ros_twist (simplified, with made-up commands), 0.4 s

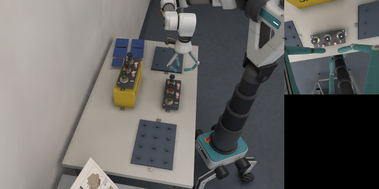R 350 -157 170, 0 1 -100, -94 -33 0, 42, tips 0 -27 167, 24 14 167, -23 14 168. Base. Camera 886 683 1063, -25 -63 -74, -94 35 2

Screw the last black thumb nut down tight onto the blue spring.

twist: {linear: {x: 0.000, y: 0.006, z: 0.003}, angular: {x: 0.00, y: 0.00, z: 0.14}}
gripper: {position: 0.042}
thumb: {thumb_x: 0.000, thumb_y: 0.000, thumb_z: 0.000}
index: {index_x: 0.000, index_y: 0.000, index_z: 0.000}
middle: {middle_x: 0.000, middle_y: 0.000, middle_z: 0.000}
cmd_vel: {linear: {x: 0.000, y: 0.000}, angular: {z: 0.000}}
